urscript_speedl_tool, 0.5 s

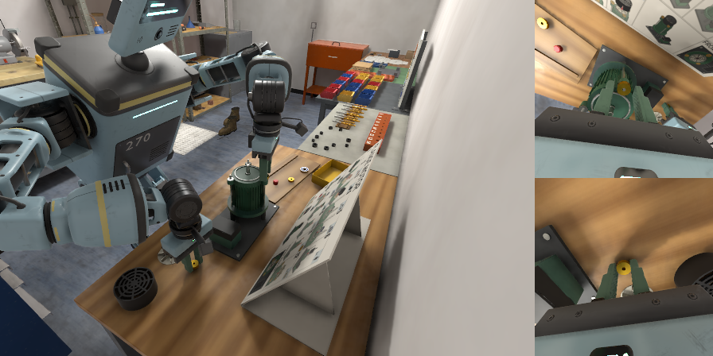R -166 560 405, 0 100 0, -58 0 -82, 22. L 9 397 580, 0 100 -1, -23 -1 -97, 32. Base. Camera 579, 2 58 81, 100 -4 0

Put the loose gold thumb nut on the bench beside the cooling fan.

speedl(in_tool([0.001, 0.000, 0.005, 0.00, 0.00, 0.00]), a=5) # right
rq_move(218) # right
speedl(in_tool([-0.001, 0.001, 0.009, 0.00, 0.00, -0.01]), a=5) # left
rq_move(181) # left
set_base([0.000, 0.000, 0.000])
